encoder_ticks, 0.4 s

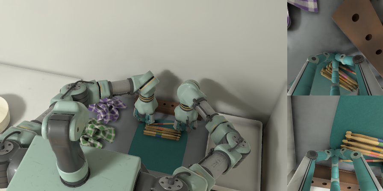R joints 59 31 -66 80 99 -112 5, 555 -211 11, 1 0 -100, 25 97 0, 0, tips 0 -8 142, 6 3 141, -6 3 141. L joints 71 -2 -85 55 -141 101 12, 558 -46 11, 0 0 -100, 97 -25 0, 1, tips 0 8 142, 7 -4 142, -8 -4 143. Torso joints 386. Camera -302 -239 1205, 63 15 -76, 24 -97 0
2724,2399,1296,2961,3176,775,2100,0,0,-8,142,6,3,141,-6,3,141,2851,2022,1079,2678,449,3192,2190,1,0,8,142,7,-4,142,-8,-4,143,386

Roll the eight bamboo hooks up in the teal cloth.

2734,2404,1294,2965,3199,763,2106,12,0,7,132,-15,-8,125,15,-8,125,2860,2032,1078,2698,453,3204,2194,12,0,-7,132,-15,9,125,15,8,124,386
